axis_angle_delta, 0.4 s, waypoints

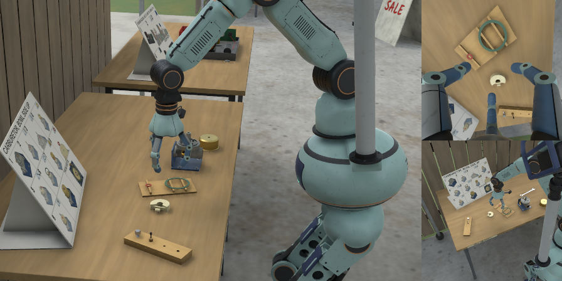R 450 231 112, 0 -1 -100, -65 76 -1, 79, tips 0 -50 147, 41 24 147, -39 23 147. Base. Camera 198 1832 852, 7 -92 -38, -99 -10 4

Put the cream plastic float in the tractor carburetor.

position: 0.5 6.6 -4.8; rotation: 0.05 -0.01 1.00 11.7; gripper: 6.6; thumb: 0.0 0.9 -0.1; index: -0.8 -0.5 -0.1; middle: 0.7 -0.4 -0.1
base: 0.0 0.0 0.0
